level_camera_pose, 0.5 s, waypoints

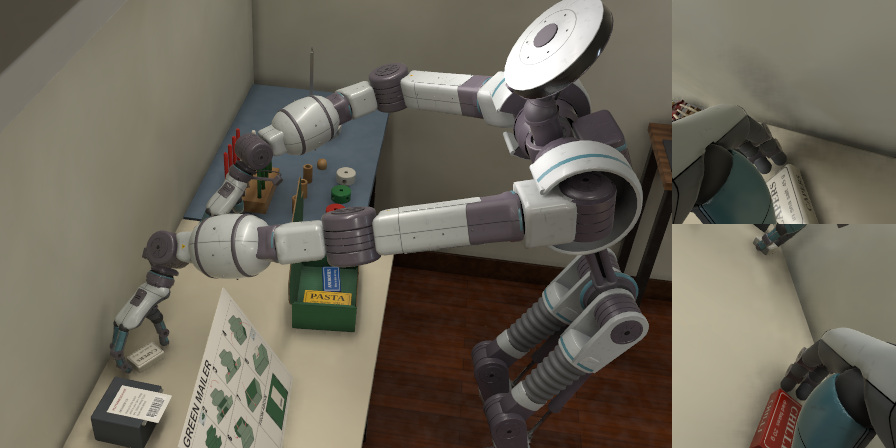R -270 1417 1832, -13 99 7, -65 -3 -76, 86, tips 21 5 153, 30 110 154, 6 111 154. L -401 1415 1375, 14 98 -17, 67 3 74, 93, tips 21 -1 153, 30 -114 154, 6 -115 154. Base. Camera 2243, 2 60 80, 100 -3 0
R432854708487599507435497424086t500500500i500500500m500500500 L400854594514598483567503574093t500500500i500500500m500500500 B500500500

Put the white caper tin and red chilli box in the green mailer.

R432854708487599507435497424066t500511500i500489500m500490500 L400854594514598483567503574073t500490500i500512500m500510500
